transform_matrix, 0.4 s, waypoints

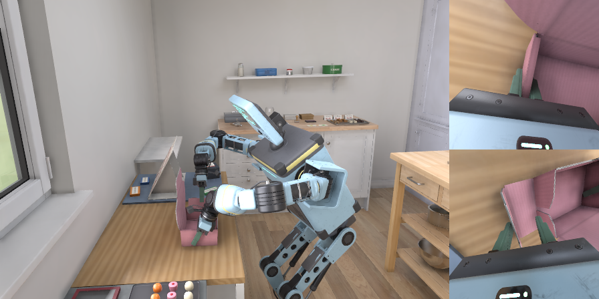R 466 -175 871, 14 44 -89, 25 85 46, 47. L 574 112 822, 46 -13 -88, -29 -96 -1, 9. Base. Camera 821 1338 1567, -29 -92 -27, -95 31 -3
right matrix: -0.958 0.250 0.142 0.466 0.287 0.850 0.441 -0.175 -0.011 0.464 -0.886 0.871; gripper: 0.047
left matrix: 0.842 -0.287 0.457 0.574 -0.258 -0.958 -0.126 0.112 0.474 -0.011 -0.881 0.822; gripper: 0.009
base: 0.000 0.000 0.000

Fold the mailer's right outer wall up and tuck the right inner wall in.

right matrix: -0.958 0.237 0.161 0.469 0.286 0.809 0.513 -0.169 -0.009 0.538 -0.843 0.825
left matrix: 0.838 -0.285 0.465 0.574 -0.262 -0.958 -0.114 0.111 0.478 -0.026 -0.878 0.813; gripper: 0.008
